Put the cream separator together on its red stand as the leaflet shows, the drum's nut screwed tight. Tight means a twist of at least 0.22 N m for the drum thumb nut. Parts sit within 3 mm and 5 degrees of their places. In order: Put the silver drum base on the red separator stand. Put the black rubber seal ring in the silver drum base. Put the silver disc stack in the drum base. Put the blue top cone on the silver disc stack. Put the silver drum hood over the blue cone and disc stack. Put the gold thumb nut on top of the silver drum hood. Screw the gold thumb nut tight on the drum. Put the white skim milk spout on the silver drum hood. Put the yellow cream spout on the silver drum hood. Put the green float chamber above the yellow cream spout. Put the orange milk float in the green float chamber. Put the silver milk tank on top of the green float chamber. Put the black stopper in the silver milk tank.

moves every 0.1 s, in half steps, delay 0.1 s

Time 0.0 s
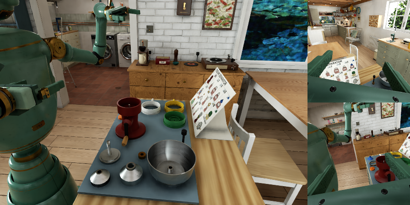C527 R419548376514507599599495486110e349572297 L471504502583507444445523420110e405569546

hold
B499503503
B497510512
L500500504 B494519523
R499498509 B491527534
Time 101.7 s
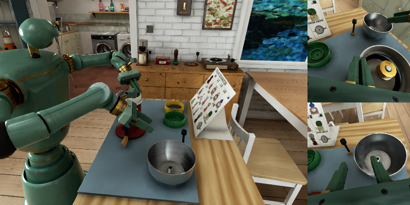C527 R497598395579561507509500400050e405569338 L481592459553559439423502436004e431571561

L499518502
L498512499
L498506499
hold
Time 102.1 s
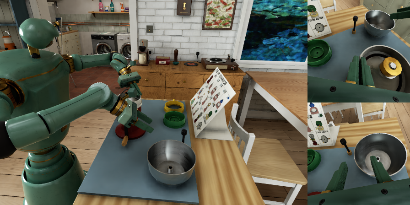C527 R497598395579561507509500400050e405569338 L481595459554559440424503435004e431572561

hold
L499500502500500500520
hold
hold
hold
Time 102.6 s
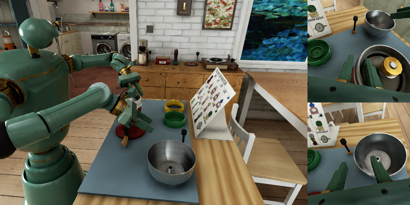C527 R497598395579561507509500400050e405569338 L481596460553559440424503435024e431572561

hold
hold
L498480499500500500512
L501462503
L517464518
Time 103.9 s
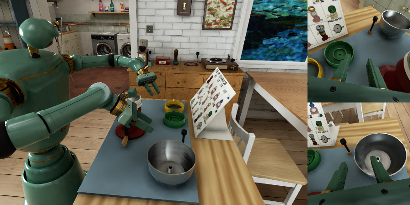C527 R497598395579561507509500400050e405569338 L505604483550556434420501440036e425579569

L558558559498502499500
L552558553498504499500
L548556548498504499500
L539552540498502499500
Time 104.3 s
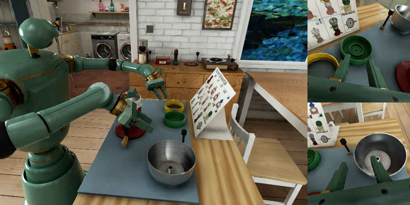C527 R497598395579561507509500400050e405569338 L517617495549555432419500442036e426586566

L531548530498502499500
L520542521
L512534512
L504518505
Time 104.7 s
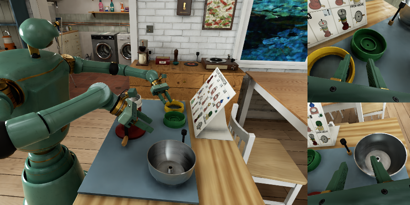C527 R497598395579561507509500400050e405569338 L522626500548555431418500443036e427592562

hold
hold
L499510502499500497500
L501524503
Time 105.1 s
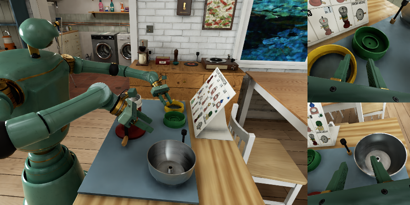C527 R497598395579561507509500400050e405569338 L522628500548554431418500443036e427593562

L502530501
L500530500
L499524502
L497518501
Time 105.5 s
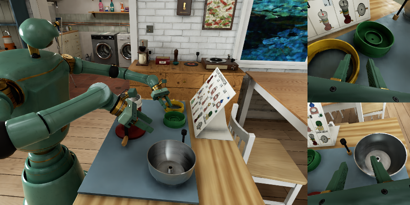C527 R497598395579561507509500400050e405569338 L522634500549554431418501443036e427596561

L498508499
hold
hold
hold
L500498500500502500464
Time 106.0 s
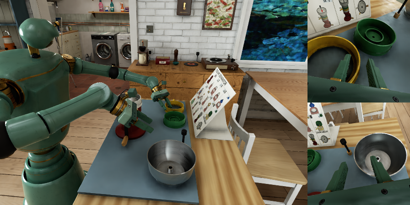C527 R497598395579561507509500400050e405569338 L522636500549554431418501443036e427597560

hold
hold
L497500501
hold
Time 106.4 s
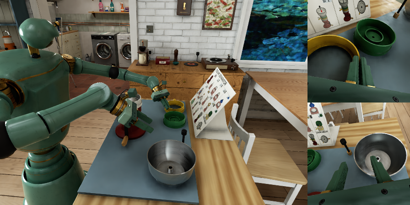C527 R497598395579561507509500400050e405569338 L522635500548554431418500443003e427597560

hold
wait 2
L500482500500498500500
L498462499500494500500
L496438495500490500500
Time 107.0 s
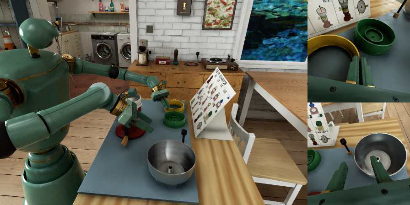C527 R497598395579561507509500400050e405569338 L522633500549554431418500442003e427595562

L493426493500486500500
L485414482500482500500
L477410469500480500500
L465410457500478500500
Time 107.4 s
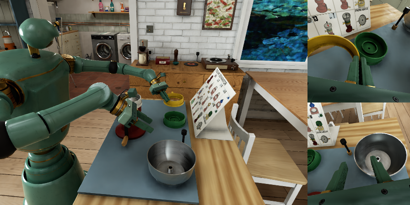C527 R497598395579561507509500400050e405569338 L520617497557554438426500433003e426584567

L458414451500476500500
L453422446500476500500
L450428439498476499500
L448434435498476499500
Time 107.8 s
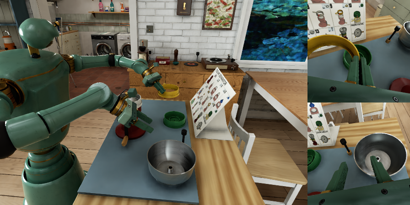C527 R497598395579561507509500400050e405569338 L511599486567554448438501421003e426575568

L445440433500476500500
L443444432500476500500
L441448428500476500500
L439452427500476500500e535440428
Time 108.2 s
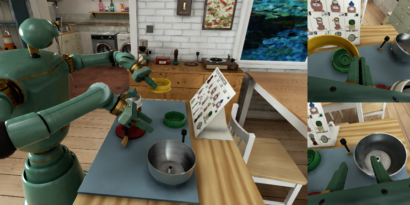C527 R497598395579561507509500400050e405569338 L499587472575553461454500411003e433567558

L439454427500476500500
L438456425502478501500e522418406
L437458424502478501500e507394396
L434462424500476500500e488382389
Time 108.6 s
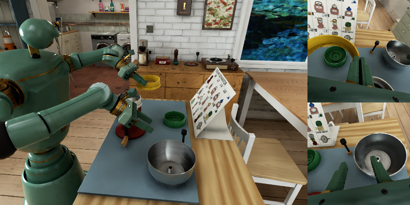C527 R497598395579561507509500400050e405569338 L486577456581553474470500405003e437548539

L433472426500476500500e474392386
L437486431502478501500e464410386
L447504442502482501500e462434397
L466528463500488500500e477470427
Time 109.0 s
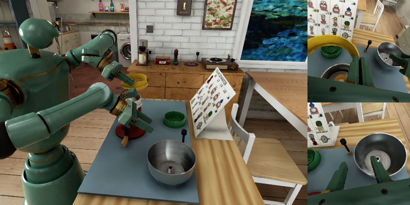C527 R497598395579561507509500400050e405569338 L472573440584553489487501401003e431529515

L482544484499492502500e488490455
L493546496499496502500e499504476
L498532499
L499518502
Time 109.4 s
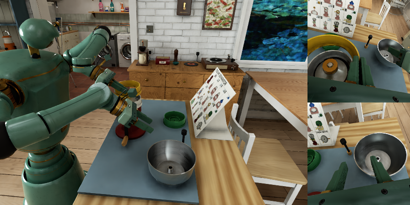C527 R497598395579561507509500400050e405569338 L469582437584553493492500400003e430529508

hold
hold
L498498499
hold
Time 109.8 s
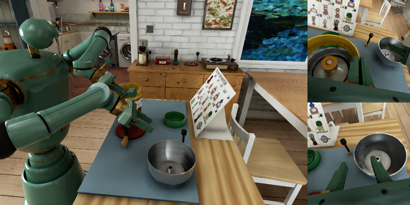C527 R497598395579561507509500400050e405569338 L469583437584553493492500400003e430529508

L501504503497500501500
L504512505495498501500
L504518505495498501500
L501518503e501502498
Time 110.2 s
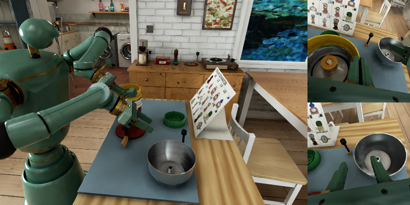C527 R497598395579561507509500400050e405569338 L470585437584554493493497400003e431531509

L497516501499500502500e496494495
L497512501e494492494
hold
hold
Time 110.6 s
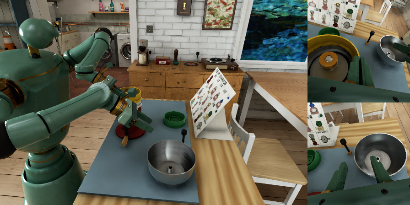C527 R497598395579561507509500400050e405569338 L470588437584554492493496400003e430530508

hold
hold
L497500501500500500521
hold
hold
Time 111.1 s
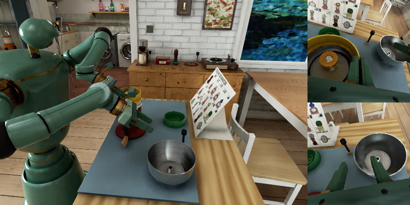C527 R497598395579561507509500400050e405569338 L470588438584554492493496400021e430530508

L500498500
hold
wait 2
L499480502500500500508
L502460504
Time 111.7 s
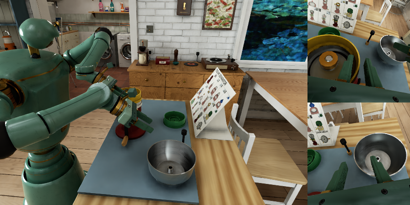C527 R497598395579561507509500400050e405569338 L470588438583554492493496400027e430529508

L519458514500504500500
L542466528501508498500
L564484544501512498500
L577500554500512500500
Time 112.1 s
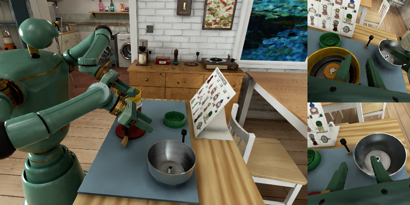C527 R497598395579561507509500400050e405569338 L476580442583554489489497401032e431529519

L582510557500512500500
L582516557501514498500
L582520557501514498500
L580520556501514498500e507544561
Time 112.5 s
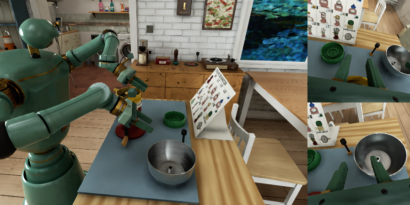C527 R497598395579561507509500400050e405569338 L494583454582554481479498402032e434539535

L580522556500514500500e503538553
L579526555500514500500
L577530554499514497500
L576536551499512497500
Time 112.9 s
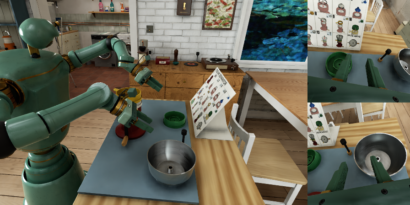C527 R497598395579561507509500400050e405569338 L512588466580554473469498405032e435548545

L575542550500512500500
L571548548500514500500
L564558544501514498500
L558568540501514498500e510544495
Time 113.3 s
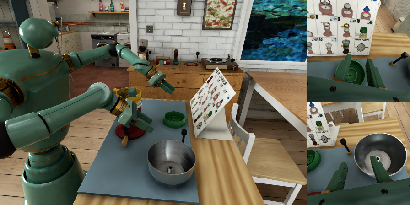C527 R497598395579561507509500400050e405569338 L528598477577554466460499408032e437559548

L547576531501512498500e513544487
L536576522499512497500
L522570514500510500500
L514562508500508500500
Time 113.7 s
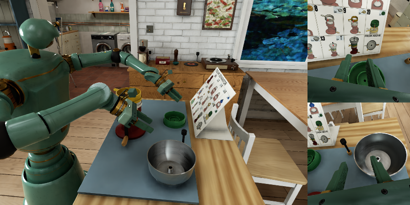C527 R497598395579561507509500400050e405569338 L538615484574554459452500412032e439568545

L506552501500508500500
L500542500500506500500
L500524500
hold
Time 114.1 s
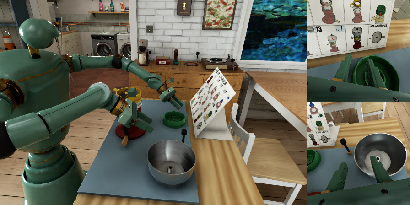C527 R497598395579561507509500400050e405569338 L539626484571554456447500415032e440575543

hold
hold
L498510499
L498524499
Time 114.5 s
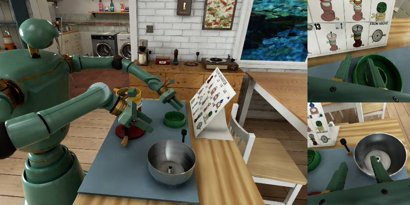C527 R497598395579561507509500400050e405569338 L539626484572554456447500415032e440576543

L498532499498502499500
L498532499
L498524499
L498516499
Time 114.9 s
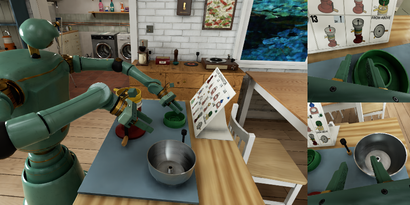C527 R497598395579561507509500400050e405569338 L539633484571553455447499415032e440580542

L497508501
L499502502
hold
hold
